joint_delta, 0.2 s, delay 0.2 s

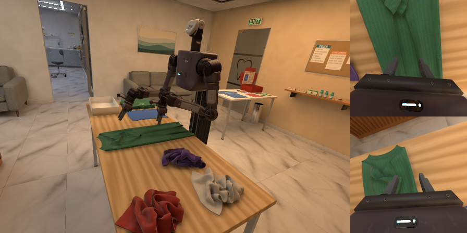R joints 8 10 -20 97 -10 -72 43, 562 -123 918, 49 4 -87, -15 -98 -13, 55. L joints -11 8 -39 118 -27 -98 50, 305 -1 909, 13 -4 -99, -28 -96 0, 55. Torso joints 845. Base. Camera 834 1058 1423, -50 -79 -36, -86 50 11

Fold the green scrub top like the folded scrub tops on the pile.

R558448541438456447467500 L560428602433512487413500 B500500500
